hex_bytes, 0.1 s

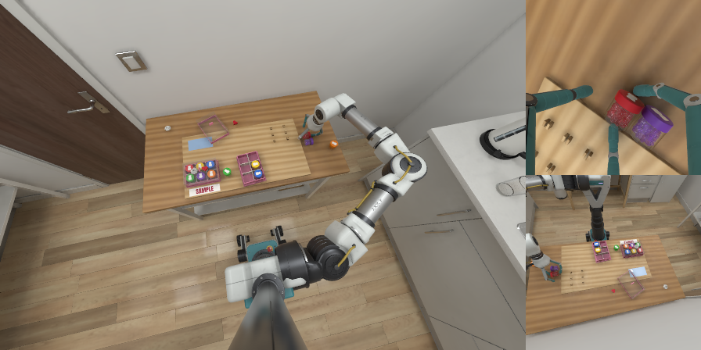R 245 868 596, -6 96 28, 20 29 -94, 66, tips 0 -40 199, 34 19 199, -34 20 199. Base. Camera 897, 0 93 36, 100 0 0

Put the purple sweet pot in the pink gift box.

8018037FA809813809B9B8007EC8008158118007F0811800800800800
